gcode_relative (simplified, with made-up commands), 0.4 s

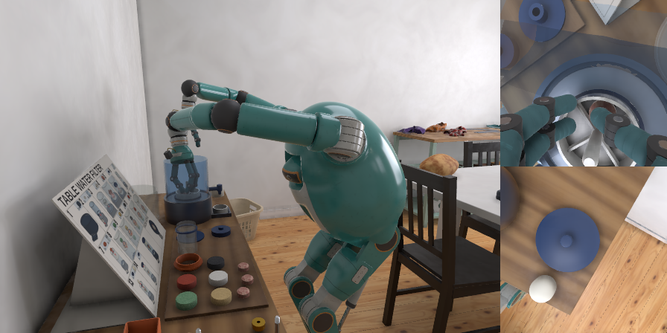R 518 -324 223, 14 9 -99, 53 -85 0, 126, tips 0 -94 133, 12 93 135, -12 93 134. L 525 -31 116, -7 28 -96, 79 -57 -23, 12, tips 0 15 145, 12 -14 147, -12 -14 147. Base. Camera 515 1054 438, -19 -95 -23, -98 20 -2

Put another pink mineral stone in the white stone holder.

T2 G91 G1 X0.0 Y0.1 Z7.6 A0.0 B0.0 C0.0 S13.5
